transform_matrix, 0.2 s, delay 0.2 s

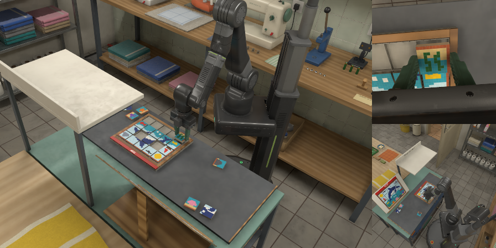R 336 252 60, -1 0 -100, -78 62 0, 47. Base. Camera 359 1422 1081, -2 -77 -63, -100 -2 6
matrix: -0.622 -0.783 -0.005 0.336 -0.783 0.622 -0.001 0.252 0.004 0.003 -1.000 0.060; gripper: 0.047
base: 0.000 0.000 0.000

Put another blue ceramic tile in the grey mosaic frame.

matrix: -0.624 -0.781 -0.005 0.337 -0.781 0.624 -0.001 0.252 0.004 0.003 -1.000 0.052; gripper: 0.037
